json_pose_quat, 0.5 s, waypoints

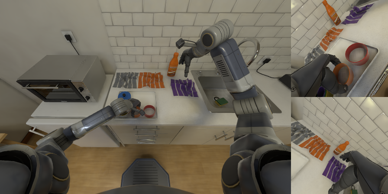R 577 -215 1210, 0 0 -100, 100 0 0, 96, tips 15 -12 123, 21 106 124, 4 106 125, -13 107 122, -28 104 102. L 455 66 950, 0 0 -100, -94 35 0, 67, tips 15 -5 124, 24 -87 125, 7 -87 125, -10 -40 61, -21 -40 55. Base. Head 0 52. Camera 110 -1 1540, 62 0 -78, 0 -100 0
{"right": {"position": [0.577, -0.215, 1.210], "rotation": [0.001, -0.707, -0.707, 0.001], "gripper": 0.096, "thumb": [0.015, -0.012, 0.123], "index": [0.021, 0.106, 0.124], "middle": [0.004, 0.106, 0.125], "ring": [-0.013, 0.107, 0.122], "little": [-0.028, 0.104, 0.102]}, "left": {"position": [0.455, 0.066, 0.950], "rotation": [0.000, -0.572, 0.820, 0.001], "gripper": 0.067, "thumb": [0.015, -0.005, 0.124], "index": [0.024, -0.087, 0.125], "middle": [0.007, -0.087, 0.125], "ring": [-0.010, -0.040, 0.061], "little": [-0.021, -0.040, 0.055]}, "base": [0.000, 0.000, 0.000], "head": [-0.001, 0.900]}

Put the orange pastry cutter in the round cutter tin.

{"right": {"rotation": [0.000, -0.707, -0.707, 0.000]}, "left": {"position": [0.455, 0.066, 0.976], "gripper": 0.052, "thumb": [0.015, -0.016, 0.124], "index": [0.024, -0.080, 0.125], "middle": [0.007, -0.082, 0.125], "ring": [-0.009, -0.041, 0.057], "little": [-0.021, -0.040, 0.053]}}
